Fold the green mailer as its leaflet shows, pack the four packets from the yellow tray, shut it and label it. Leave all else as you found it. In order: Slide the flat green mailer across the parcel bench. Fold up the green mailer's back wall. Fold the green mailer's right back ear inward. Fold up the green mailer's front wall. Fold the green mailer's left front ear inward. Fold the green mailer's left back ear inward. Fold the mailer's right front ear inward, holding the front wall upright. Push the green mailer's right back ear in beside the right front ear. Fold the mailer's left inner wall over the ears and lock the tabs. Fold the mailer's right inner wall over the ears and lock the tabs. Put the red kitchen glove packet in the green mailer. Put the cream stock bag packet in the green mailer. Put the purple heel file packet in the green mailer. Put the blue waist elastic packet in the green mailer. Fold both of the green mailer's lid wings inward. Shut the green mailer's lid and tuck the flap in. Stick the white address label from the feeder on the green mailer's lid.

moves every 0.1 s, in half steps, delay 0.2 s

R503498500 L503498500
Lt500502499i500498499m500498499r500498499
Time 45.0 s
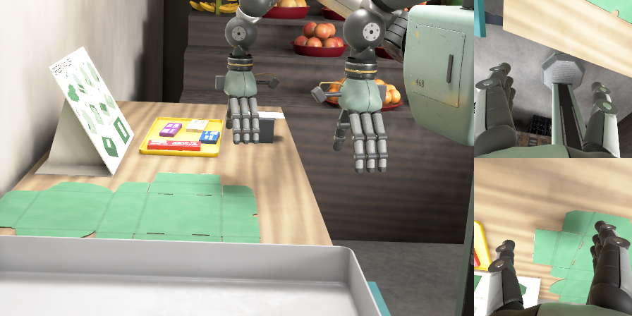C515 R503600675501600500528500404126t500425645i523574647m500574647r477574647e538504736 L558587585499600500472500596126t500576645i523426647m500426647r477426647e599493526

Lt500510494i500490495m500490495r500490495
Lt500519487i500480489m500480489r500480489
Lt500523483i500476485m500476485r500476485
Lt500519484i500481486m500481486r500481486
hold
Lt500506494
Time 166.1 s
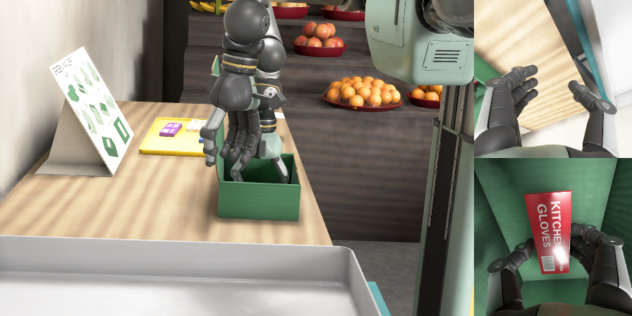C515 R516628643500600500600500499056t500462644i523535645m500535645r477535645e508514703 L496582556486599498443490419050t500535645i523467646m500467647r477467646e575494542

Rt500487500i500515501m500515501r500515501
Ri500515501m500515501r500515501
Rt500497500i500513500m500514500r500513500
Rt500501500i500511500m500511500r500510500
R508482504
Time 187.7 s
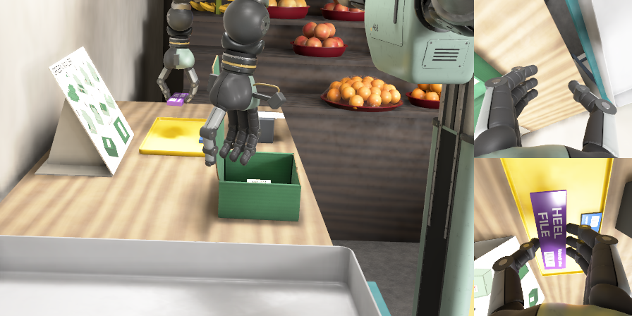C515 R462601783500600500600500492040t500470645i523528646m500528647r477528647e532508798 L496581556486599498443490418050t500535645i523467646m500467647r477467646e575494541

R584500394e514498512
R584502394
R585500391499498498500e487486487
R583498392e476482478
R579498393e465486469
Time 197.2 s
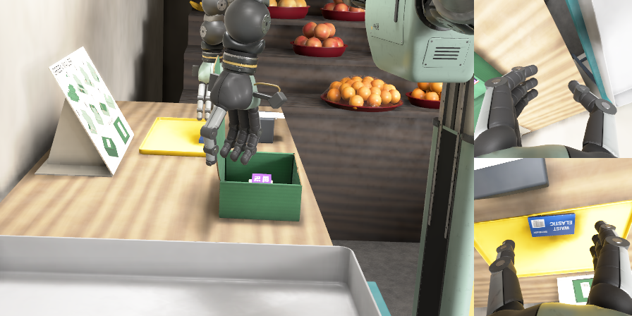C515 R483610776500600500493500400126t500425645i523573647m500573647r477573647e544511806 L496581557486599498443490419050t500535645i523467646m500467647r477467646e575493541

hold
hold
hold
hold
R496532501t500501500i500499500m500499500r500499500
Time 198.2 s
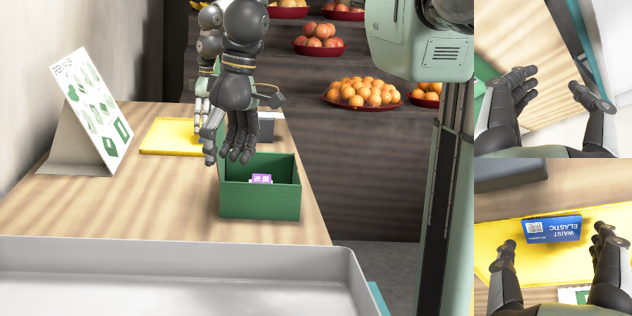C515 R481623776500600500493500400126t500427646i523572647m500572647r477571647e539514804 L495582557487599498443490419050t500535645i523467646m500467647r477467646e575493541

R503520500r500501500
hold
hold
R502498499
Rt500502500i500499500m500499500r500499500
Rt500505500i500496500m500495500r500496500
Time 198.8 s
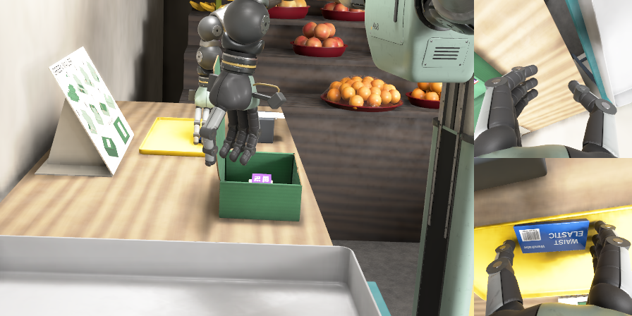C515 R481628776500600500493500400121t500430645i523569647m500569647r477569647e538516803 L496582556486599498443490419050t500535645i523467646m500467647r477467646e575493541

Rt500505500
Rt500504500i500496500m500496500r500496500
Rt500504500i500496500m500496500r500496500
Ri500496500m500496500r500496500
Rt500503500i500496500m500496500r500496500
Rt500503500i500496500m500496500r500496500
Ri500496500m500496500r500496500
Rt500503500i500496500m500496500r500496500
Rt500503500i500496500m500496500r500496500
Rt500498500i500496500m500501500r500496500
Ri500501500r500496500
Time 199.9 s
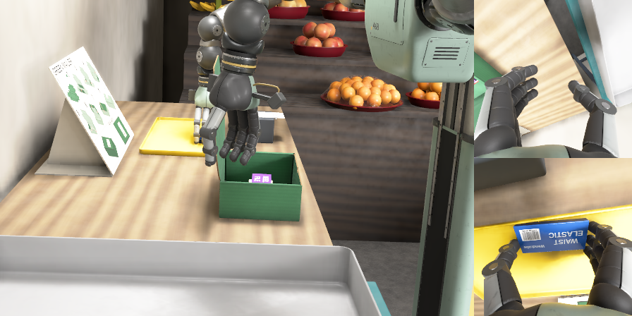C515 R481628776500600500493500400108t500435645i523560647m500561647r477559647e538516803 L496582556486599498443490419050t500535645i523467646m500467647r477467646e575493541

Ri500501500r500496500
Rr500496500
Rr500495500
Rr500495500
Rr500495500
Rr500495500
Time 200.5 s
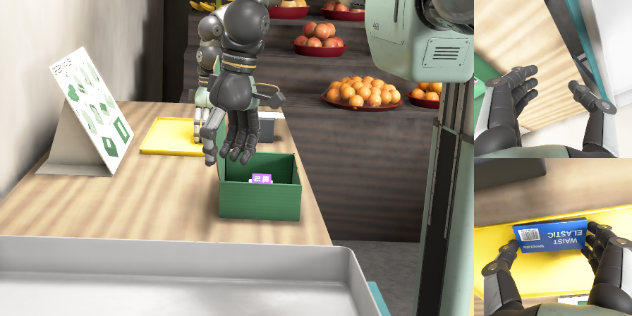C515 R481628776500600500493500400111t500433645i523561647m500562647r477554646e538516803 L496582556486599498443490419050t500535645i523467646m500467647r477467646e575493541

Rr500494500
Rr500494500
Rr500494500
Rr500494500
Rr500494501
Rr500494501
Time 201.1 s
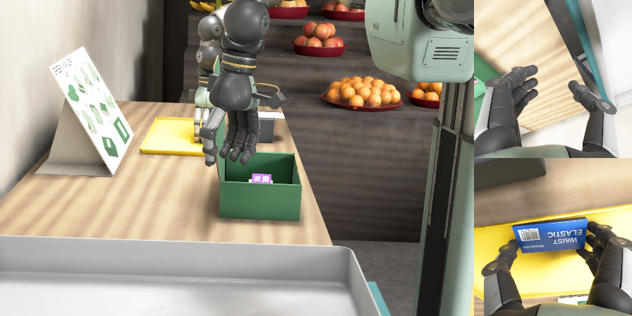C515 R481627776500600500493500400112t500433645i523561647m500562647r477546646e538516803 L496582556486599498443490419050t500535645i523467646m500467647r477467646e575493541

hold
Rr500495500
Rr500495500
Rr500495500
Rr500495500
Rr500495500
Rr500495500
Rr500495500
Rr500495500
Rr500495500
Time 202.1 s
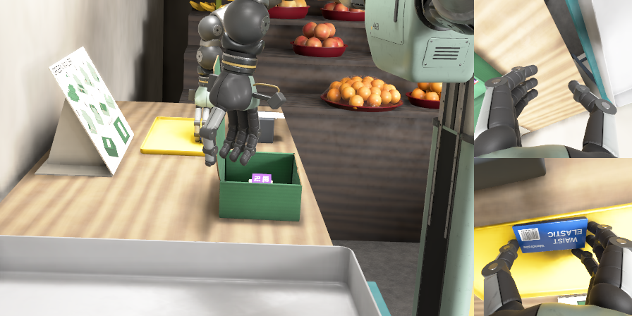C515 R481627776500600500493500400111t500433645i523561647m500562647r477538646e538516803 L496582556486599498443490419050t500535645i523467646m500467647r477467646e575493541

Rr500495500
Rr500495500
Rr500495500
Rr500495500
Rr500495500
Rr500495500
hold
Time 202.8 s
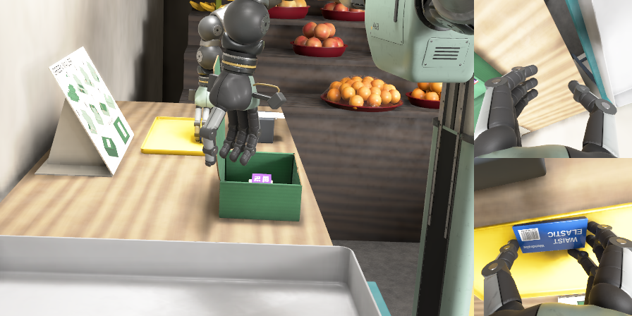C515 R481627776500600500493500400111t500433645i523561647m500562647r477531646e538516803 L496582556486599498443490419050t500535645i523467646m500467647r477467646e575493541

Rr500495500
hold
Rr500495500
Rr500496500
Rr500496500
Rr500496500
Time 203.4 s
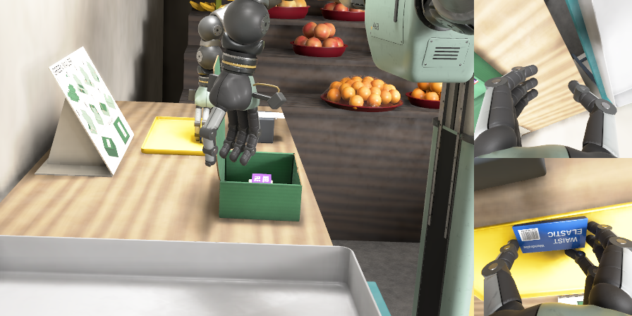C515 R481627776500600500493500400111t500433645i523561647m500562647r477526646e538516803 L496582556486599498443490419050t500535645i523467646m500467647r477467646e575493541

Rr500496500
Rr500496501
Rr500496501
Rr500496500
Rr500495500
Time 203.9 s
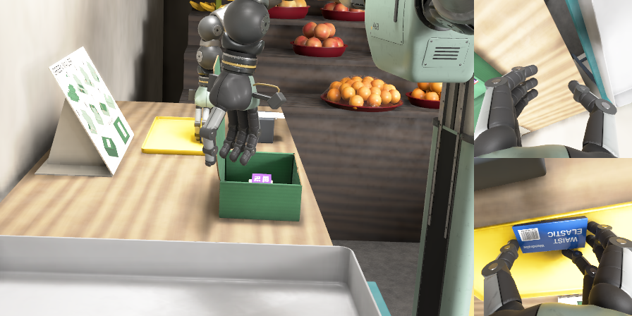C515 R481627776500600500493500400111t500433645i523561647m500562647r477521647e538516803 L496582556486599498443490419050t500535645i523467646m500467647r477467646e575493541

Rr500495500
Rr500495500
Rr500495500
R501492502r500495500
R501454502r500495500
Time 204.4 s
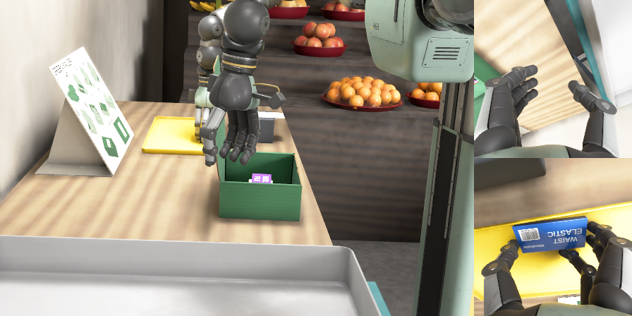C515 R481627776500600500493500400112t500433645i523561647m500562647r477514646e538516803 L496582556486599498443490419050t500535645i523467646m500467647r477467646e575493541

R502412499r500495500
R505390494r500495500
R510394484r500495500
R525420448t500503500r500498500
R539452411t500513500i500498500m500498500r500499499
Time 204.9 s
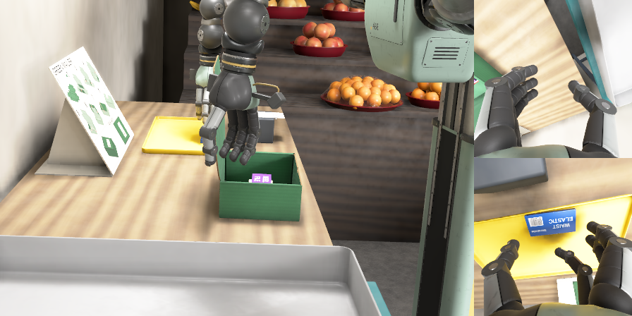C515 R482607775499600500493500400112t500433645i523561647m500562647r477507647e544511806 L496581557486599498443490419050t500535645i523467646m500467647r477467646e575493541

R551478389502498499500t500510500i500499500m500499500r500499500
R557492382t500510500i500496500m500496500r500498500
R560498382499498498500t500509500i500495500m500495500e456476466
R564500384t500509500i500495500m500495500r500498500e447468452
R564498387t500508500i500495500m500495500e443476446
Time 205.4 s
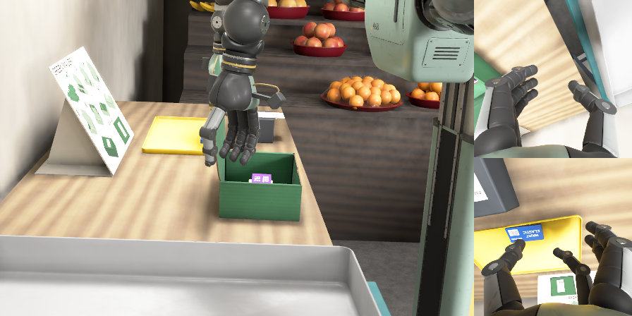C515 R494600746500600501494501400095t500446645i523557647m500559647r477505646e537507801 L496582556487599498443490418050t500535645i523467646m500467647r477467646e575493541

R564498384499498498500t500507500i500495500m500495500e434484432
R559500380t500506500i500495500m500495500e429482419
R553500380i500495500m500495500
R546498377498498501500t500504500i500495500m500495500
R542498376t500505500i500495500m500495500e437470371
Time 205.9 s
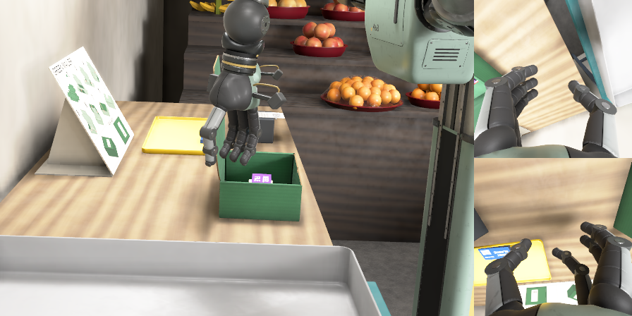C515 R510600715500600501495501400078t500455645i523550646m500551647r477504646e519502781 L496582556486599498443490419050t500535645i523467646m500467647r477467646e575494542

R534500375i500495500m500495500e447470361
R523498373t500505500i500495500m500495500e460484358
R514500372499498498500t500505500i500495500m500495500
R507498373t500505500i500495500m500495500
R500498373t500505500i500495500m500495500
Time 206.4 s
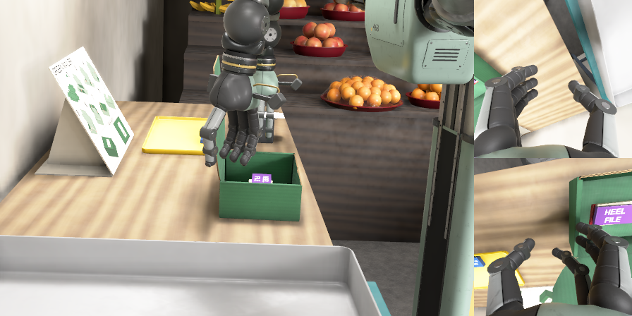C515 R517601676500600501497501400064t500462645i523542646m500543647r477504646e506497744 L496582556486599498443490418050t500535645i523467646m500467647r477467646e575494541

R494498372t500505500i500495500m500495500e504506375
R489498372498498501500t500506500i500495500m500495500e514502378
R485498380t500506499i500495500m500495500
R492498428t500506499i500495500m500495500
Rt500506500i500495500m500495500
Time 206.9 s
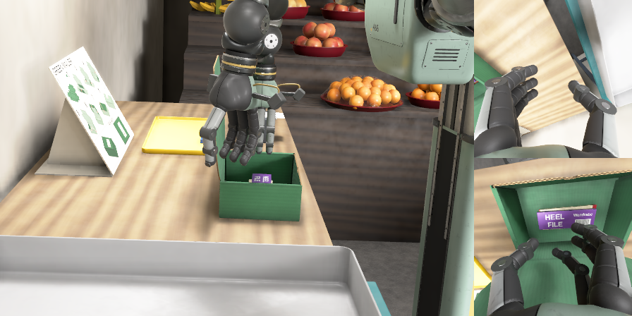C515 R514600645500600501498501400051t500468645i523536647m500537647r477504646e507499712 L496582556486599498443490418050t500535645i523467646m500467647r477467646e575493541

Ri500495500m500495500
Rt500505500i500495500m500495500
Rt500505500i500495500m500495500
Rt500505500i500495500m500495500
Rt500505500i500495500m500495500
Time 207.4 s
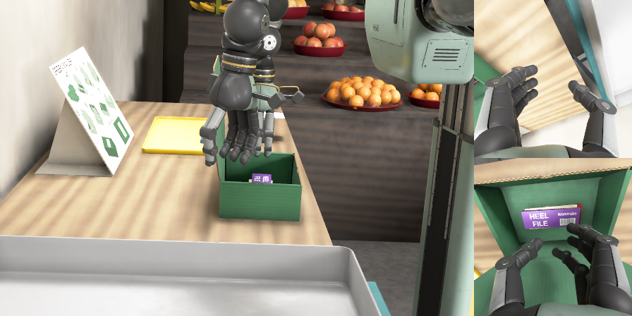C515 R514600642500600500498500400035t500476645i523528647m500529647r477504646e507499709 L496582556486599498443490419050t500535645i523467646m500467647r477467646e575493542

Rt500505500i500495500m500495500
R502500506t500505500i500495500m500495500
Rt500505500i500495500m500495500
Rt500505500i500495500m500495500
R501498502t500505500i500495500m500495500
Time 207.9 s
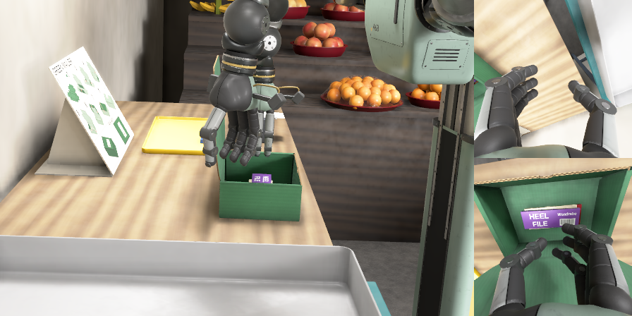C515 R514601642500600500498500400021t500483645i523521647m500522647r477504646e507499710 L496582556486599498443490418050t500535645i523467646m500467647r477467646e575493541

Rt500505500i500495500m500495500
Rt500505500i500495500m500495500
Rt500505500i500495500m500495500
Rt500505500i500495500m500495500
R505498519t500496500i500499500m500498500r500509500
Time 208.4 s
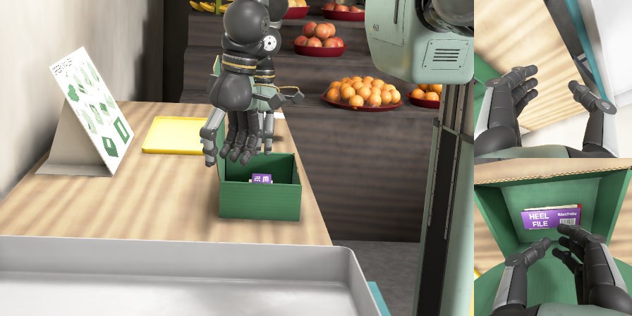C515 R514601642500600500498500400008t500489645i523514647m500515647r477504646e507499710 L496582556486599498443490419050t500535645i523467646m500467647r477467646e575493541

R511498570498500501500t500491500i500504500m500503500r500513500
R514498619497500502500t500488500i500508500m500507500r500515500
R514500641498500504500t500487500i500511500m500510500r500513500e486492628
R510500642498500504500t500487500i500511500m500511500r500512500e498488628
R504500639498500504500t500487500i500512500m500512500r500512500e509492632
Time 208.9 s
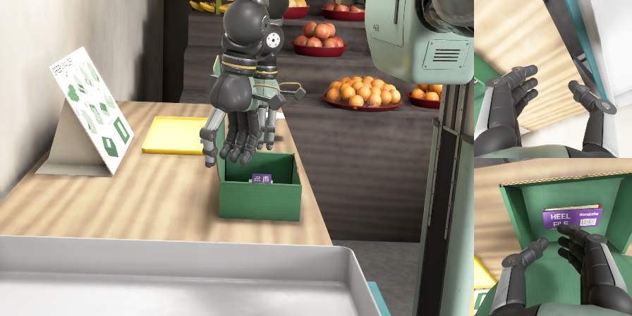C515 R516601663498600499498499400021t500480645i523519647m500519647r477519646e504498730 L496582556486599498443490419050t500535645i523467646m500467647r477467646e575493541

R497500636498500504500t500487500i500512500m500512500r500512500e521500641
R486500635t500488500i500512500m500512500r500512500e535504643
R476500635500500503500t500488500i500512500m500512500r500512500e550506646
R468500634498500504500t500488500i500512500m500512500r500512500e566512644
R463500631498500504500t500487500i500511500m500512500r500512500e579518636
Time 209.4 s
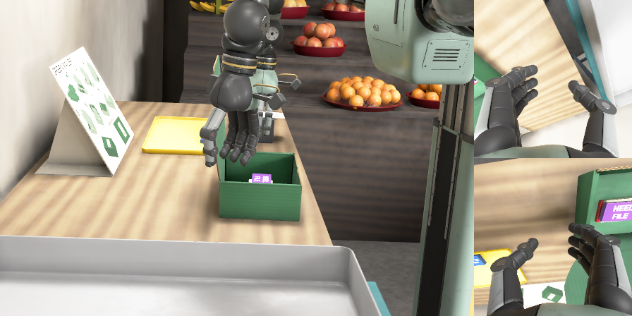C515 R513601704494600496498496400060t500461645i523539647m500538647r477538647e513498769 L496582556486599498443490418050t500535645i523467646m500467647r477467646e575494541

R454500630498500504500t500487500i500511500m500511500r500512500e589524623
R450500628498500504500t500487500i500511500m500511500r500511500e594528607
R448500625498500504500t500487500i500512500m500511500r500511500
R445500624501500504500t500487500i500512500m500512500r500511500
R443498626501500504500t500487500i500512500m500512500r500512500
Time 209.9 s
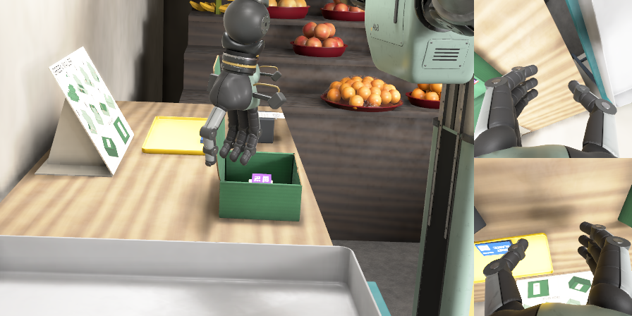C515 R502601735491599493498493400092t500445646i523554647m500554647r477554647e538505802 L496581556486599498443490419050t500535645i523467646m500467647r477467646e575493541

R442498624499500506500t500487499i500511499m500511499r500511499
R445500624499500506500t500489499i500511499m500511499r500510500
R451510617502500499500t500494500r500508500
R460536592509500485500t500495500m500505500e464488480
R470552556516500478500
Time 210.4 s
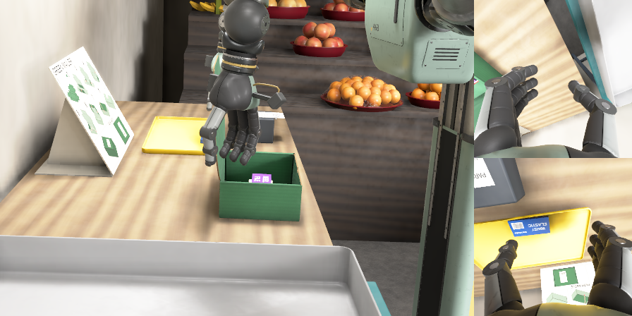C515 R487602769489599493498492400126t500428645i523572646m500572646r477572647e554512812 L496581557486599498443490419050t500535645i523467646m500467647r477467646e575493541

R481534525513500485500
hold
R504496499
R506496501
R503506500
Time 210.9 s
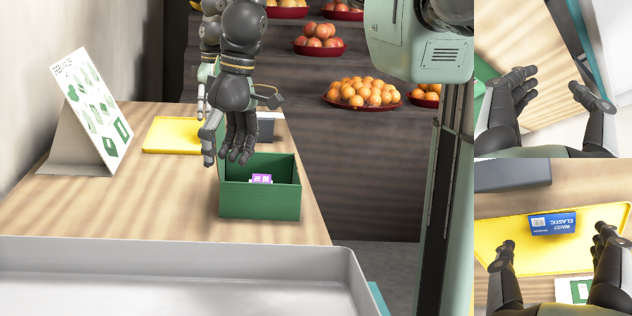C515 R483610776500600500498500400126t500425645i523573646m500574647r477573647e544509806 L496582556486599498443490419050t500535645i523467646m500467647r477467646e575494541

R503528500
R504548502e487518493
R505556503500498500500e489528496
R505548503e492530496
R504526502
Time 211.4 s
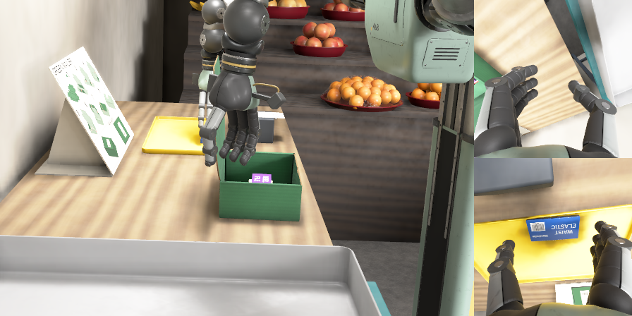C515 R483619777500600500498500400126t500425645i523573646m500574647r477573647e542513806 L495582556486599498443490419050t500535645i523467646m500467647r477467646e575493541

R503506500
R502498499
hold
hold
hold
R502496499
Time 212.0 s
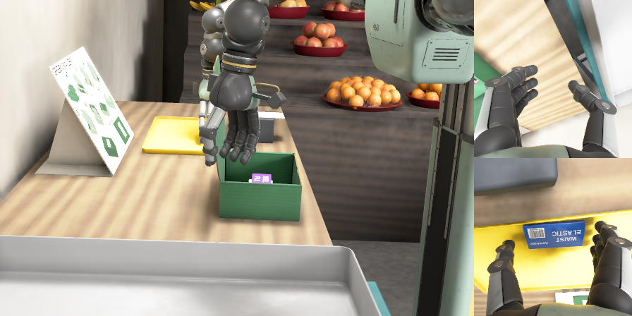C515 R484622777500600500499500400126t500425645i523573646m500574647r477573647e542515806 L496582556486599498443490419050t500535645i523467646m500467647r477467646e575493541

hold
hold
hold
R502508499
R500520497
R499524498
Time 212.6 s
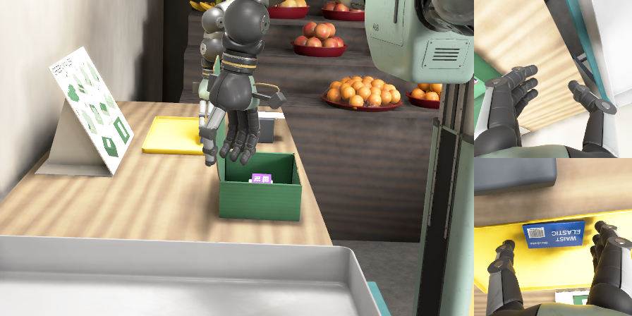C515 R484623777500600500499500400126t500425645i523573646m500574647r477573647e542515805 L496582556486599498443490419050t500535645i523467646m500467647r477467646e575493541

R498522497
R499514498
hold
hold
hold
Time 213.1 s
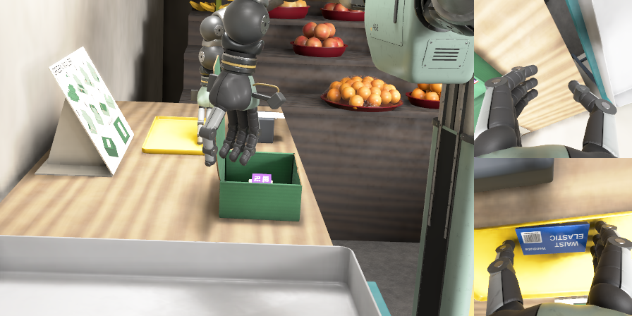C515 R483628777500600500499500400126t500425645i523573646m500574647r477573647e540517804 L496582556486599498443490419050t500535645i523467646m500467647r477467646e575493541

R503498500t500503500i500495500m500496500r500497500
Rt500505500i500494500m500495500r500495500
Ri500494500m500495500
Rt500504500i500495500m500496500r500496500
Rt500504500i500494500m500496500r500496500
Ri500495500m500496500r500496500
Rt500503500i500495500m500496500r500496500
